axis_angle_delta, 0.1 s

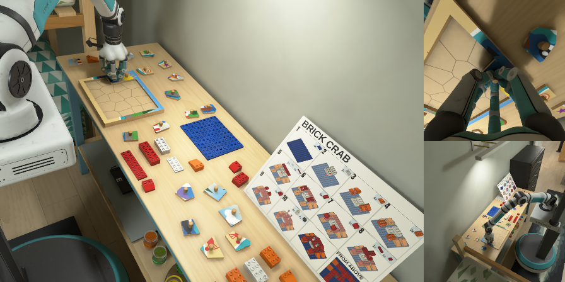R 479 503 40, 0 0 -100, 99 -15 -1, 8, tips 0 -10 147, 13 -4 147, 8 11 147, -7 10 148, -10 -3 147. Base. Camera 66 -612 792, 50 55 -67, 82 -55 16

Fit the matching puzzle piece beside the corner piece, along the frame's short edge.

position: 0.1 0.1 0.1; gripper: 0.7; thumb: 0.0 -0.1 0.0; index: 0.0 0.0 0.0; little: 0.0 0.0 0.0
